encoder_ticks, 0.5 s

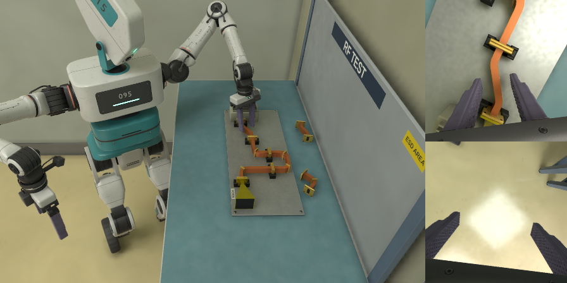R joints 124 60 -117 99 -75 91 -74, 457 -348 116, 2 -2 -100, 95 33 1, 124. L joints 34 131 -51 132 -74 54 19, 261 476 56, 15 4 -99, 14 -99 -2, 48. Torso joints 303. Base. Camera 1235 -201 1019, -66 34 -67, 45 89 1
3460,2727,717,3174,1197,3080,1209,124,2437,3540,1469,3551,1211,2665,2261,48,303,0,0,2048

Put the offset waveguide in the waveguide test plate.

3459,2728,717,3173,1197,3080,1208,124,2524,3568,1591,3499,1339,2854,2208,48,302,0,0,2048
